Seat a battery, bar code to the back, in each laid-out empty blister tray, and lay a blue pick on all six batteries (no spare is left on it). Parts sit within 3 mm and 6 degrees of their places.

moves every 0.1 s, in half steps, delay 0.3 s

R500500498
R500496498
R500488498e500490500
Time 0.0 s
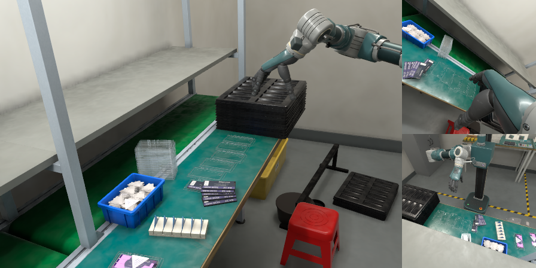C525 R550589500501600500414501550096t515488623i521606624m504606625r487607622l472604602e624562547

R502474496e500476500
R502462496e500464500
R502454496e502456500
R500446498e500454500
R500446498e500454500
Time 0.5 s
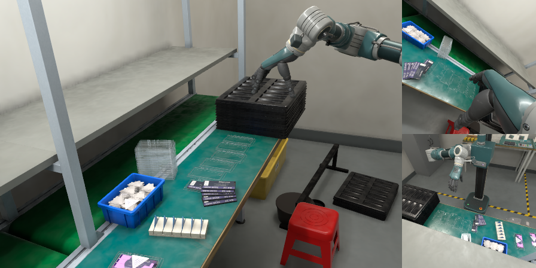C525 R550585500501600500414501550096t515488623i521606624m504606625r487607622l472604602e624558547

R500448496e500452500
R500454496e500454500
R500454496e500456500
R500454498e500458500
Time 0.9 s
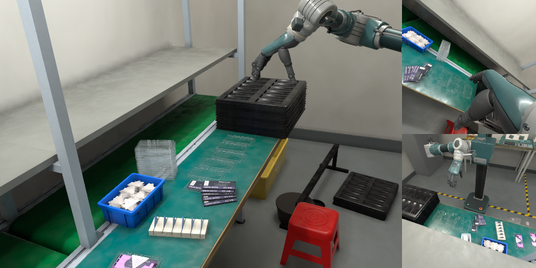C525 R550575500501600500414501550096t515488623i521606624m504606625r487607622l472604602e624548547

R500458498e502458502
R500454496e502456502
R502450496e502452500
R502456496e500458500
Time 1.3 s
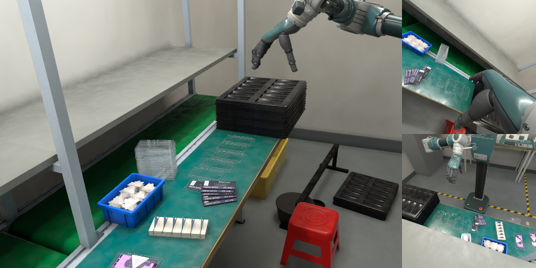C525 R550565500501600500414501550096t515488623i521606624m504606625r487607622l472604602e624539547

R500460498e502462502
R500456498e500458502
R500452498e500452500
R502452496e502452500
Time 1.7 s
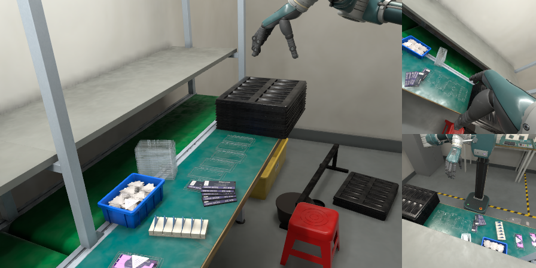C525 R550557500501600500414501550096t515488623i521606624m504606625r487607622l472604602e624530547

R502458496e500458500
R500466496e502464502
R500478496e502474502
hold
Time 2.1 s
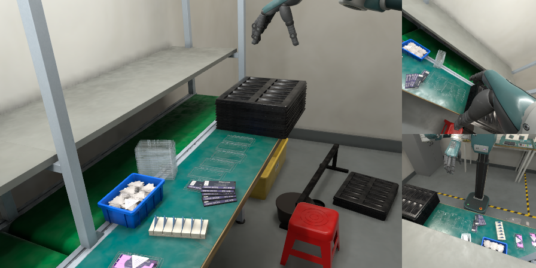C525 R550547500501600500414501550096t515488623i521606624m504606625r487607622l472604602e624520547

hold
R500498498
hold
hold
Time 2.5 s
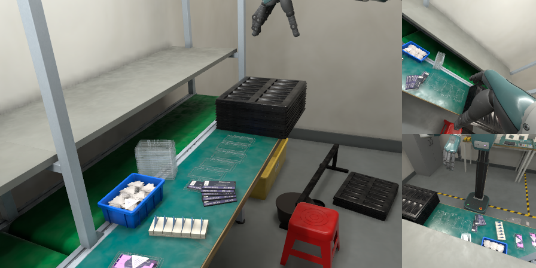C525 R550544500501600500413501550096t515488623i521606624m504606625r487607622l472604602e624517547

hold
R501498492498500500500
R501502486494500499500
R500506478486498501500
R499510468476498501500
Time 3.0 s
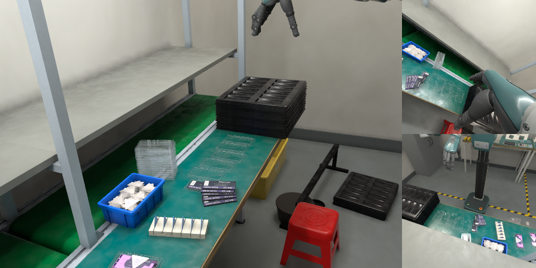C525 R550543500501600499414501550096t515488623i521606624m504606625r487607622l472604602e624517547

R498510458466498500500
R500510448458498500500
R501506438448498498500e506538505
R501498430440500498500e509542507
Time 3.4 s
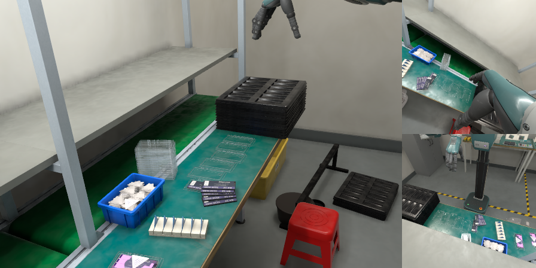C525 R549545494501599484413508549096t515488623i521606624m504606625r487607622l472604602e624521548

R504486424430502497500e508548503
R506476424420504494500e512558503
R506458428412508491500e514562501
R504440440405512488500e520568502
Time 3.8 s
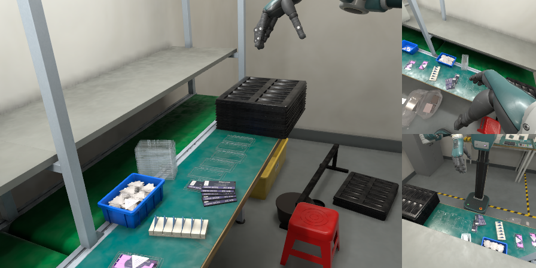C525 R550545479502584446413529541096t515488623i521606624m504606625r487607622l472604602e625529549

R503420456397514485500e524570501
R502406478390516478500e530574499
R500396504384516472500e533574495
R495394532381516465500e535572494
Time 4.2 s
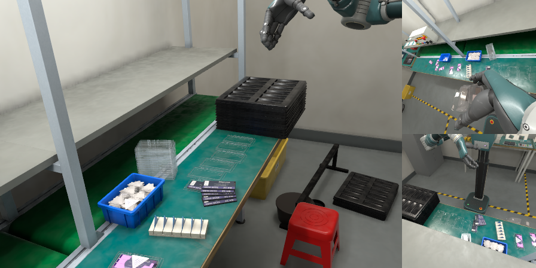C525 R550531465501533406419556519096t515488623i521606624m504606625r487607622l472604602e629542549

R492404555382514457500e537570492
R488420571383508449500e535564490
R486440575384500441500e530556487
R481464568387490432500e524548486
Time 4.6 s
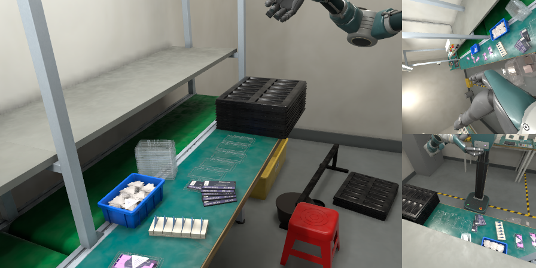C525 R549508471488455411435571473096t515488623i521606624m504606625r487607622l472604602e635556548

R476488554389478426500e518542486
R472510535392468422500e512534485
R468528517396458419500e506528485
R464542498400452417500e501522486
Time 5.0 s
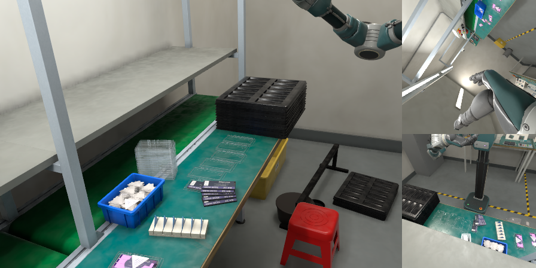C525 R544497487457417465469550419096t515488623i521606624m504606625r487607622l472604602e640565546

R461554484402450415500e495518487
R459566469405452413500e491516487
R456574457411458412500e485512486
R450584444423468411500e475506485
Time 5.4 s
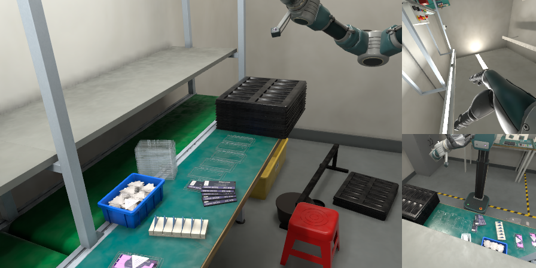C525 R535506491418443499510487401096t515488623i521606624m504606625r487607622l472604602e641569543

R449594434441480413500e465500484
R453598427466492420500e460492484
R468600426492498427500e457486485
R483596434511500437500e459484488
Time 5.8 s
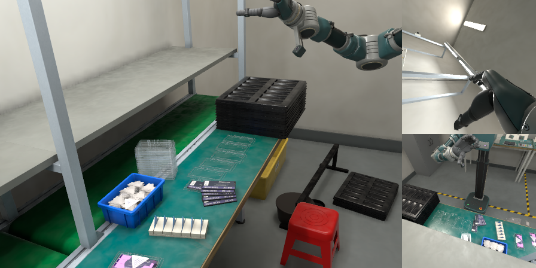C525 R524526481400501494503431428096t515488623i521606624m504606625r487607622l472604602e636571540

R498596443520498442500e461484488
R511590451524494444500e465484488
R523588458524492444500e469486487
R536586466524490444500e473488487
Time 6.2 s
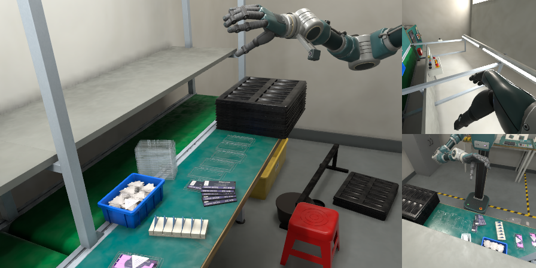C525 R520548468412546494472438427096t515488623i521606624m504606625r487607622l472604602e627569536

R547580473520486446500e479494488
R557572478516484447500e483498488
R562562480513482449500e485500488
R568552481511482451500e489500491
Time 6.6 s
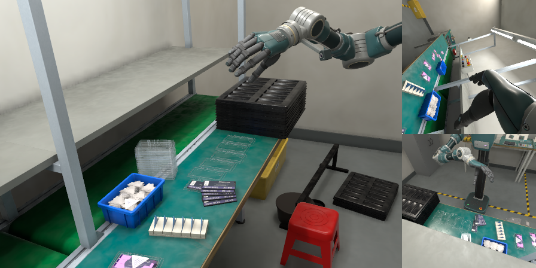C525 R527567461436577499459464416096t515488623i521606624m504606625r487607622l472604602e622567534

R568542485509480455500e491502491
R568534489506480458500e495506491
R563526493504480462500e495506491
R559518494503482468500e497506492
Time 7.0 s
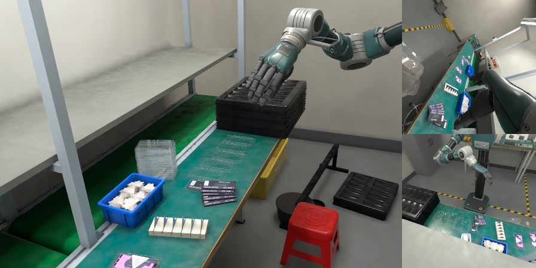C525 R542579458466594499461485409096t515488623i521606624m504606625r487607622l472604602e620568532

R553512496503484472500e497504494
R545508495503486476500e497504494
R537506496502488480500e496504496
R526504497501490486500e498502496
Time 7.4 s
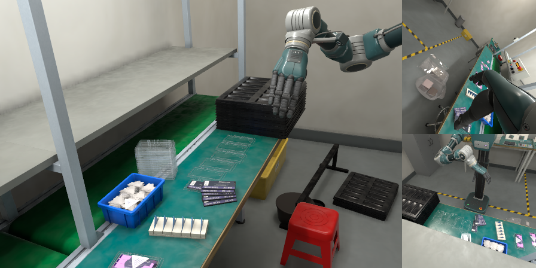C525 R555583457488599499471495404096t515488623i521606624m504606625r487607622l472604602e619569530

R518502498501494492500e500502498
R510500497500496496500
hold
hold
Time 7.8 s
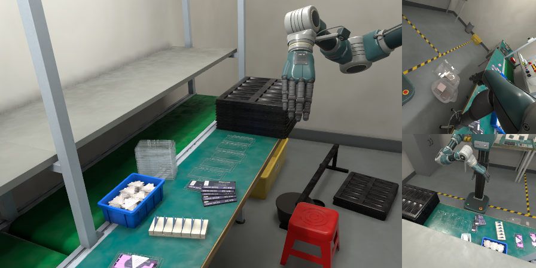C525 R561584457499600499478499402096t515488623i521606624m504606625r487607622l472604602e619570529

hold
hold
hold
R500498496
R501498494
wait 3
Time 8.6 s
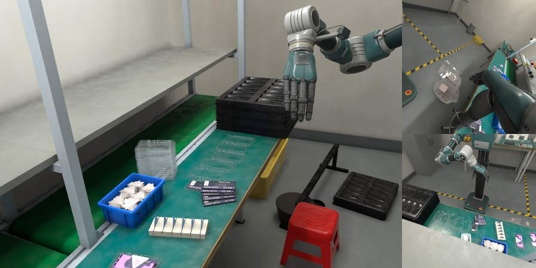C525 R561584457499600499479499402096t515488623i521606624m504606625r487607622l472604602e619570529

B501500500
B506501501
B514502503
B524504505
B533506506
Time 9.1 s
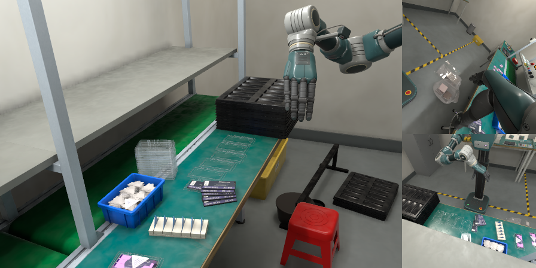C525 R561584457499600499479499402096t515488623i521606624m504606625r487607622l472604602e618570529

B540507508
B545508509
B549509510
B552509510
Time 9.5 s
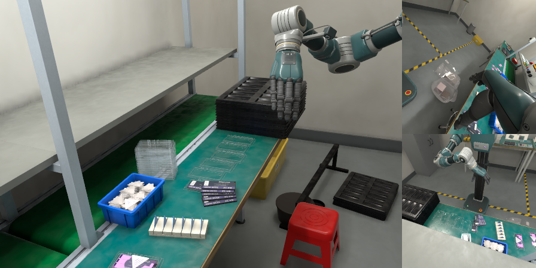C525 R549584459499600499480499402096t515488623i521606624m504606625r487607622l472604602e605570533

B554509510
B554509510
B553510510
B550509510
